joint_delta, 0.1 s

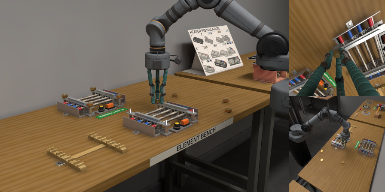R joints -13 -9 46 83 -16 59 -95, 616 196 56, 0 0 -100, -98 -19 0, 25. Torso joints 741. Base. Camera -287 1232 487, 66 -70 -29, -73 -68 -1

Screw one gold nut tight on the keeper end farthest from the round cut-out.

R472539497506502496756491
